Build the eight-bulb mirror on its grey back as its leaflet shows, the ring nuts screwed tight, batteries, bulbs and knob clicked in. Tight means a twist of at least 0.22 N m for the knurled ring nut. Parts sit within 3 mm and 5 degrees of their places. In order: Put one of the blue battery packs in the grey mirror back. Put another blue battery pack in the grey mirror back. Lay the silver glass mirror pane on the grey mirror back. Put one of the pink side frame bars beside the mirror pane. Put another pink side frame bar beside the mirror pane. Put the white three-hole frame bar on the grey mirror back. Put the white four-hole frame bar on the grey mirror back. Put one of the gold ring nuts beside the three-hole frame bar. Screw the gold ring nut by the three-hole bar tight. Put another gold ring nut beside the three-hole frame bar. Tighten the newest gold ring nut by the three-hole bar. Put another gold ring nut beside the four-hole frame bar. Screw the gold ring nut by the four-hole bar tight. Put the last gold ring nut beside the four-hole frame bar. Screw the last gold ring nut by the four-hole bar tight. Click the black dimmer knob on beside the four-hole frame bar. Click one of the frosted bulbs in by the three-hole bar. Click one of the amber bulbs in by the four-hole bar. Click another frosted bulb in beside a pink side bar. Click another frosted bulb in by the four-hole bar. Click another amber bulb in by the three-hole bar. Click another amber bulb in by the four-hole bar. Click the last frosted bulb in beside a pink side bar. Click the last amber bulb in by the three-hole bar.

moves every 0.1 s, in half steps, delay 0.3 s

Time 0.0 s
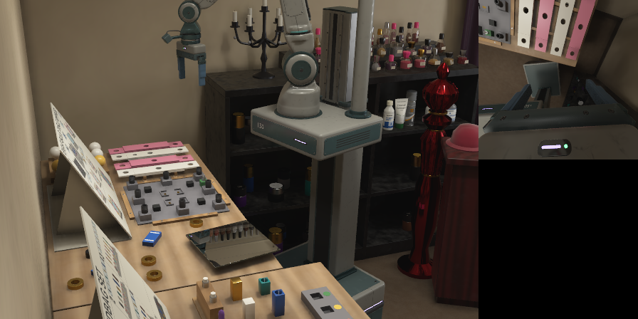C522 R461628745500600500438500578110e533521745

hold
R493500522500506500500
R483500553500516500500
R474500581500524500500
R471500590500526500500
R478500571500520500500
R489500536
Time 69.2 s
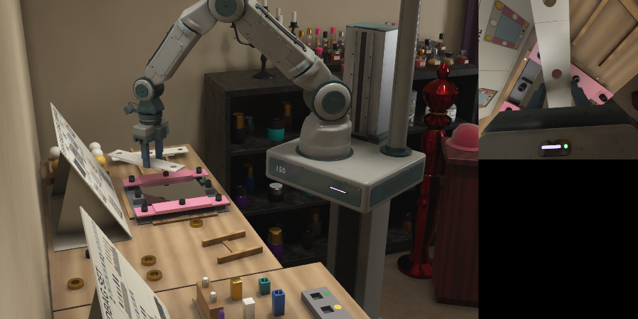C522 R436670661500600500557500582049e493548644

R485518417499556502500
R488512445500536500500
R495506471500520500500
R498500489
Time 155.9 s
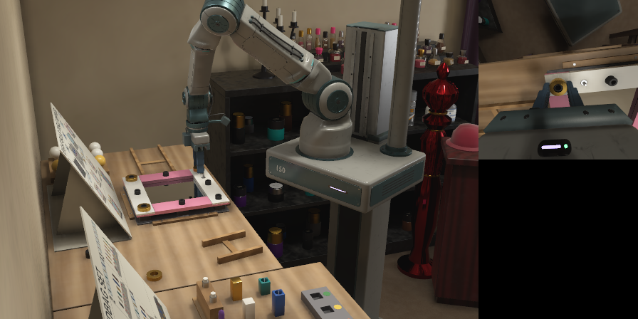C522 R469682681501600500525500403033e490554632

R501498498500370500500
R501496498500372500500
R500498500498372499500
R500500500499372497500
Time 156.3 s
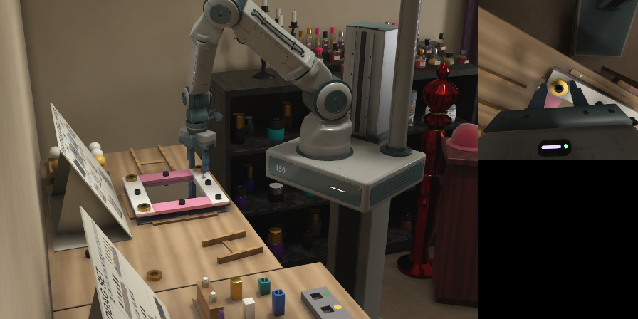C522 R469682681501600500585500448045e492550639

R500500500501370498500
R500500500500372500500
R500500500498372499500
R500500500498372499500
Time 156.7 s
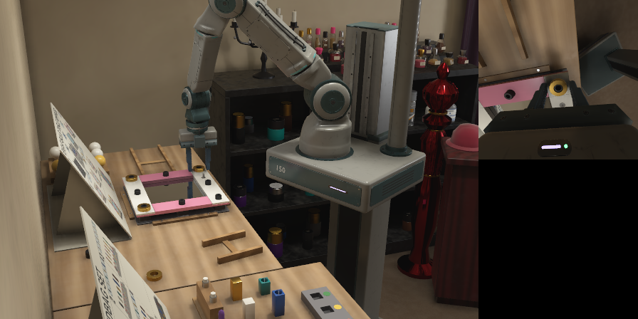C522 R469682681501600500594499534045e494546649

R500500500500372500500
R503500499500372500500
R500500500498372499500
R500500500498372499500
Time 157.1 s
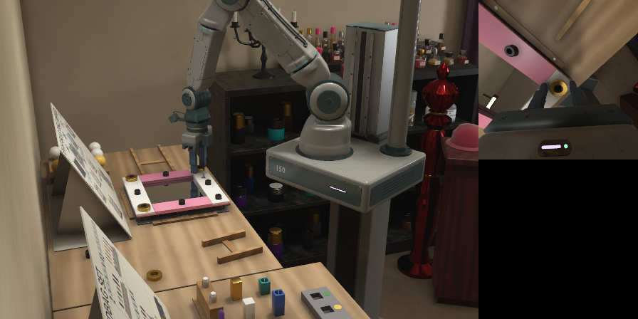C522 R469682681500600500532500595045e497544659

R500500500500372500500
R500500500500372500500
R500500500500372500500
R500500500500372500500
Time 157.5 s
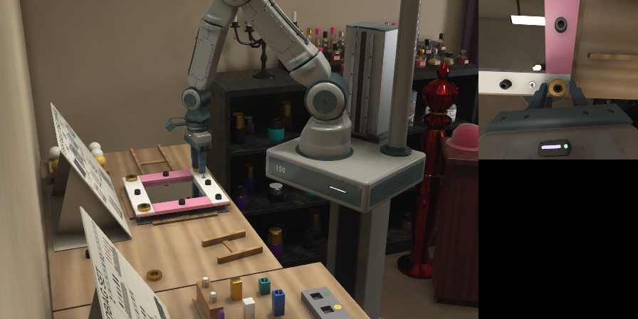C522 R469682681500600500445500584045e500543668

R503500499500372500500
R501500498500372500500e511504535
R500500500498372499500
R500500500498380499500
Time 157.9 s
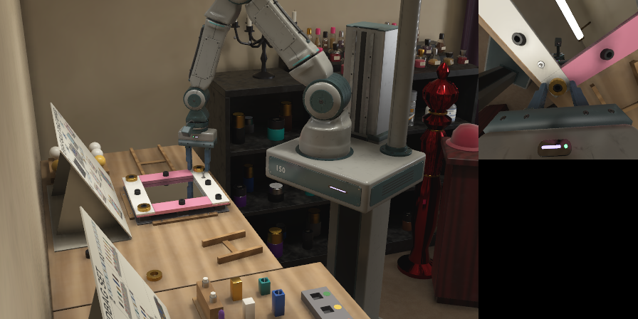C522 R469682681500600500400500509045e503543676

R501500503500422500500
R500500500500468500500
hold
hold
